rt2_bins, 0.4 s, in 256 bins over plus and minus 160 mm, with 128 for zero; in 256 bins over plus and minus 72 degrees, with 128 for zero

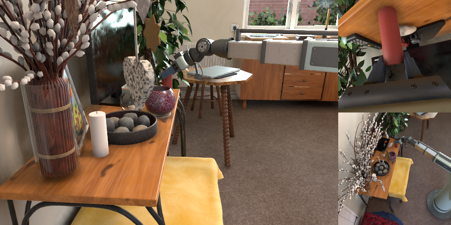R 847 -414 114, 76 -31 -57, 38 93 0, 43. Camera 723 825 377, 9 -94 -34, -100 -9 -1

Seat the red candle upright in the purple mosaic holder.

0 128 138 165 128 128 128 173
